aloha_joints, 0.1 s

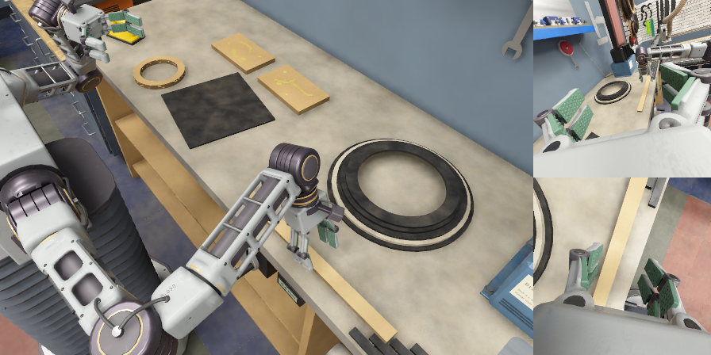R joints 0 94 11 105 -104 103 99, 470 -612 101, 3 -35 -94, -100 -5 -1, 70. L joints 59 27 -23 142 -113 67 28, 373 -37 384, 40 -91 -7, -92 -40 1, 112. Torso joints 343. Camera 109 -891 861, 41 51 -76, 78 -63 0
[1.031, 0.477, -0.405, 2.474, -1.972, 1.173, 0.483, 1.00, 0.008, 1.637, 0.193, 1.832, -1.813, 1.799, 1.725, 0.62, 0.343]

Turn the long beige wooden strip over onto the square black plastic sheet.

[1.031, 0.477, -0.406, 2.474, -1.973, 1.172, 0.482, 1.00, -0.022, 1.715, 0.162, 1.793, -1.719, 1.746, 1.751, 0.62, 0.343]
